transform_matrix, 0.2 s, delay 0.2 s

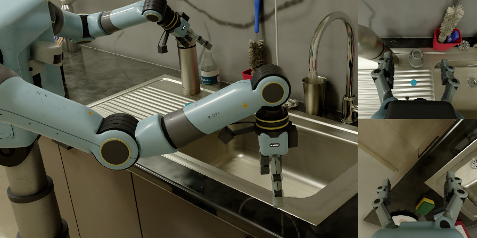R 628 -241 122, 0 0 -100, 0 100 0, 104. L 468 534 218, 53 47 -71, 66 -75 0, 93. Camera 542 -1125 698, -10 91 -41, 99 5 -11
right matrix: -1.000 0.000 -0.001 0.628 0.000 1.000 -0.001 -0.241 0.001 -0.001 -1.000 0.122; gripper: 0.104
left matrix: 0.525 0.664 0.532 0.468 0.471 -0.747 0.469 0.534 0.709 0.004 -0.705 0.218; gripper: 0.093

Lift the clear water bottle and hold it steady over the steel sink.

right matrix: -1.000 0.000 -0.001 0.628 0.000 1.000 0.000 -0.241 0.001 0.000 -1.000 0.122
left matrix: 0.527 0.663 0.532 0.479 0.470 -0.748 0.468 0.543 0.708 0.003 -0.706 0.166; gripper: 0.086
